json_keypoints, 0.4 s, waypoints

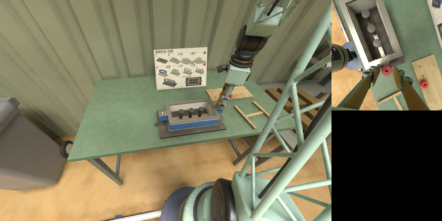R 507 -225 144, 1 0 -100, 86 -51 0, 50. Base. Head -11 48. Camera 58 195 648, 66 -13 -74, -19 -98 0
{"arm": {"points": [505.8, -225.5, 263.9, 476.6, -207.0, 143.7, 536.9, -243.2, 144.1]}, "base": [0.0, 0.0, 0.000], "head": [-0.193, 0.837]}

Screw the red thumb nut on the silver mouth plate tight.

{"arm": {"points": [505.5, -225.6, 264.1, 484.3, -220.2, 143.9, 528.7, -229.8, 144.2]}, "base": [0.0, 0.2, 0.000]}
